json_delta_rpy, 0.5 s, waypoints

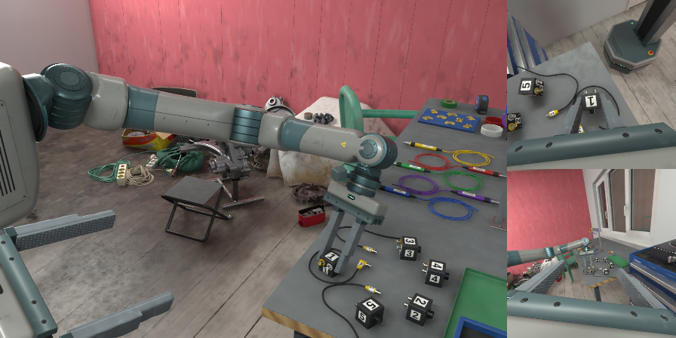R 577 -11 334, 16 97 -19, 93 -21 -31, 128. L 598 488 26, -9 -43 -90, -98 20 0, 40. Camera 974 -295 705, -53 70 -47, 80 60 1

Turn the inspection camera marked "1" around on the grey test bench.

{"right": {"position": {"x": -0.1, "y": 0.0, "z": 0.1}, "rotation": {"roll": 0.1, "pitch": -0.1, "yaw": 0.0}}, "left": {"position": {"x": -0.1, "y": -1.5, "z": 10.7}, "rotation": {"roll": -0.1, "pitch": 0.2, "yaw": 4.4}, "grip": 0.00}}
